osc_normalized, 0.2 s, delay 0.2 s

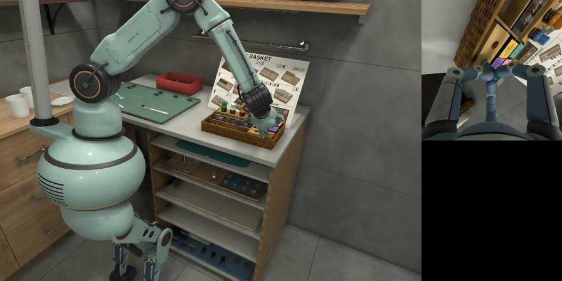R 336 -456 909, 71 2 -70, 70 6 71, 11, tips 0 -6 130, 15 7 132, -16 7 132. Base. Camera -614 -712 1390, 77 40 -50, 47 -88 2

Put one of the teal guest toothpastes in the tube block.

[0.001, 0.000, -0.034, 0.000, 0.000, 0.000, 1.00, 0.000, 0.000, 0.000, 0.000, 0.000, 0.000, 0.000, 0.000, 0.000, 0.000, 0.000, 0.000]
